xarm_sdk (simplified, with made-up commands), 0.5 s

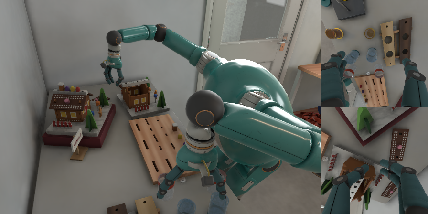R 573 -290 139, 7 -8 -99, 74 -66 10, 24, tips 0 -21 146, 12 20 146, -12 20 146. L 377 492 194, 1 0 -100, 100 -7 1, 126, tips 0 75 145, 12 -74 147, -12 -74 147. Base. Camera 524 850 652, -15 -85 -51, -99 16 3
right.set_servo_cartesian([573.5, -290.2, 139.5, 174.0, 0.5, 48.2])
right.set_gripper_position(164)
right.move_thumb(0.0, -21.3, 145.5)
right.move_index(11.5, 20.2, 146.1)
right.move_middle(-11.5, 20.2, 146.4)
left.set_servo_cartesian([377.0, 491.8, 193.8, 179.4, 0.2, 86.0])
left.set_gripper_position(850)
left.move_thumb(0.0, 75.1, 145.4)
left.move_index(11.5, -74.1, 146.5)
left.move_middle(-11.5, -74.1, 146.5)
base.move(0.0, 0.0, 0.0)

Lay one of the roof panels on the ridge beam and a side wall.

right.set_servo_cartesian([659.5, -346.9, 87.1, 174.7, 0.3, 63.1])
right.set_gripper_position(163)
right.move_thumb(0.0, -20.7, 145.9)
right.move_index(11.5, 20.4, 146.1)
right.move_middle(-11.5, 20.5, 146.5)
left.set_servo_cartesian([377.0, 491.8, 193.6, 179.5, 0.2, 86.0])
base.move(0.2, -0.2, 0.0)
